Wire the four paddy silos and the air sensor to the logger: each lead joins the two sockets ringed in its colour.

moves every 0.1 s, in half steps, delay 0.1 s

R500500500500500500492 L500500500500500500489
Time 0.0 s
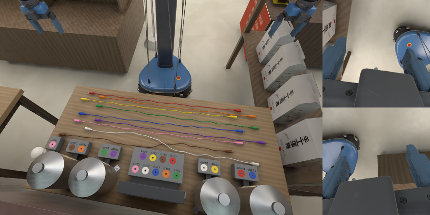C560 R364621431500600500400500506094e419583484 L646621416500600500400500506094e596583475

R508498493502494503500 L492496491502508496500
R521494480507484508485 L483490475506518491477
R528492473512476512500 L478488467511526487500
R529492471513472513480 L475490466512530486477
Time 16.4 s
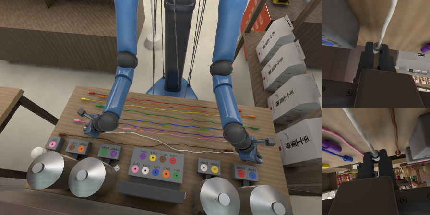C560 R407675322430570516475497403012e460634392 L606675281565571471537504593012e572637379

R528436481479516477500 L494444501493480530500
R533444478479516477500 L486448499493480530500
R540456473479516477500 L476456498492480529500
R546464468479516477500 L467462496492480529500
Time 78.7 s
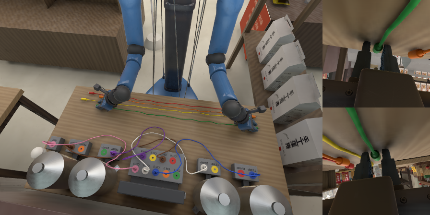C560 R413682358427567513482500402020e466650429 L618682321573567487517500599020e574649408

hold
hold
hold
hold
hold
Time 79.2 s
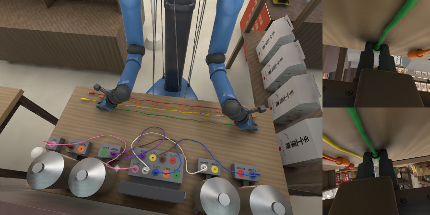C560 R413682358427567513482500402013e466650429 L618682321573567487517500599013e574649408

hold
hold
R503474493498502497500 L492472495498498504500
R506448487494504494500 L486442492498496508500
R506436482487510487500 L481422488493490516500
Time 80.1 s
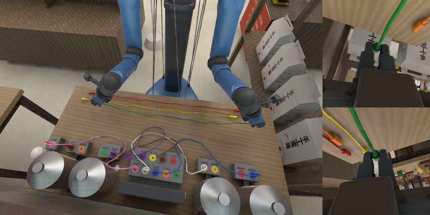C560 R415664353439579507472487405012e464649422 L611658317561579488505511599013e575647398

R507446477469506491500 L444440473472494519500
R509452473468506489500 L436458468471494518500
R511456468469506488500 L432472464472492519500
R512462462470508485500 L429484464475492524500
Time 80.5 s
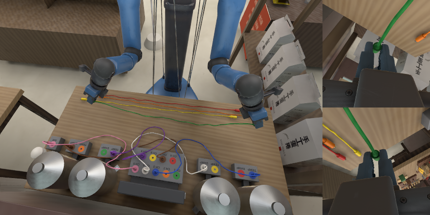C560 R417652347446584490465467412012e462647418 L598646311549584475496531595013e573644391

R514470457471508483500 L432490464480492529500
R515476456474510481500 L433492463484490531500
R517480455477510477500 L434494465486490532500
R516484453478510476500 L434494465489490532500
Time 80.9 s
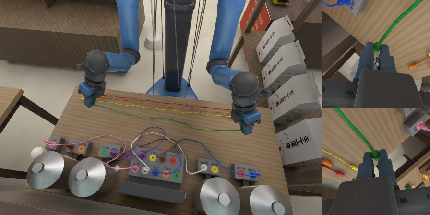C560 R420646338457587476454456423012e460645413 L582644302533588465481542589013e570642387

R514488454482510474500 L434494465492490533500
R514490454484512470500 L433492466496488533500
R515492451486512469500 L432492464499488533500
R515492451489512470500 L431494463504486533500
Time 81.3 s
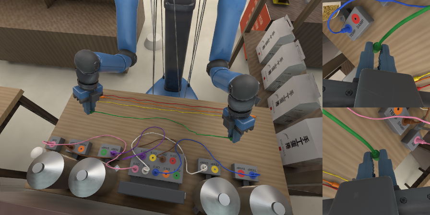C560 R424643326476591466436459435012e456641404 L566643294511592463460538584013e568637379

R516492448493512469500 L430494461508486533500
R515494447496512470500 L425494457507486531500
R516494446497512469500 L419494455506484529500
R519494442496512467500 L417492456499484529500
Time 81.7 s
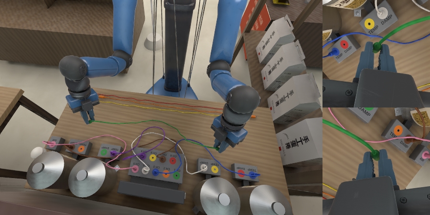C560 R428642314494593464422473443012e451635395 L549642284493595469443522580013e564629369

R519494439493514469500 L419492458490484530500
R519500442486516473500 L420494460486484532500
R519506446481516476500 L421496459485484530500
R517518450478516478500 L421504459487484529500
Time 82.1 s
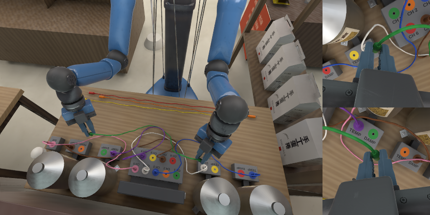C560 R432642300510589456412487455012e449631391 L531641275476589460430513570013e560626367

R515532456478516478500 L422516461487484529500
R509546469478516478500 L435542467485484530500
R504560484479516477500 L455566476486484527500
R501572495482512483500 L477578488489488521500
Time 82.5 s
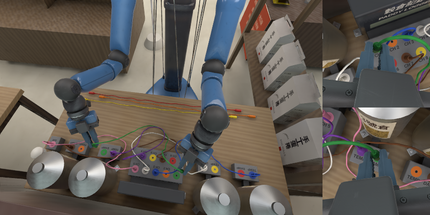C560 R434650293517580443406495466012e449634395 L517647268465579450421504561013e558627369

R500574500488508488500 L495578499493492511500
R499560503 L504562502
R499540503497502499500 L504538502498500501500
R501518502 L503518501
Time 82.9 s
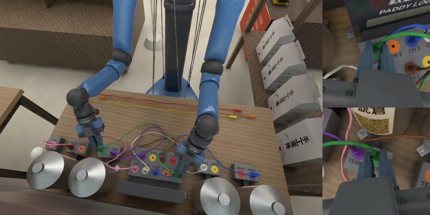C560 R434664293520574436404500471012e451639402 L515662267462574445418500557013e559633375

R501504502
hold
hold
hold
